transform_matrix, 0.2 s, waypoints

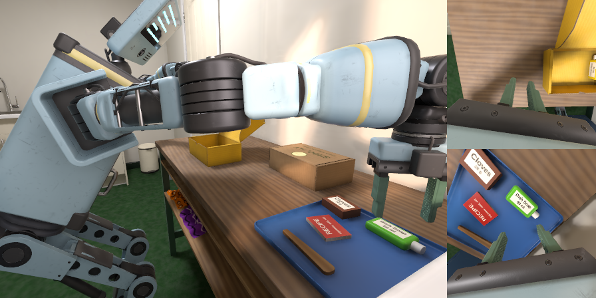R 522 -666 90, -1 -1 -100, 78 -63 0, 62. L 475 254 182, 18 0 -98, -24 -97 -4, 24. Base. Camera 111 -840 297, 41 87 -26, 90 -43 -3
right matrix: 0.632 0.775 -0.009 0.522 0.775 -0.632 -0.007 -0.666 -0.011 -0.002 -1.000 0.090; gripper: 0.062
left matrix: 0.953 -0.243 0.182 0.475 -0.246 -0.969 -0.004 0.254 0.178 -0.041 -0.983 0.182; gripper: 0.024
base: 0.000 0.000 0.000

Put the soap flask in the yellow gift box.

right matrix: 0.295 0.955 -0.005 0.542 0.955 -0.295 -0.011 -0.649 -0.012 -0.002 -1.000 0.088
left matrix: 0.953 -0.243 0.180 0.475 -0.246 -0.969 -0.004 0.254 0.176 -0.040 -0.984 0.181
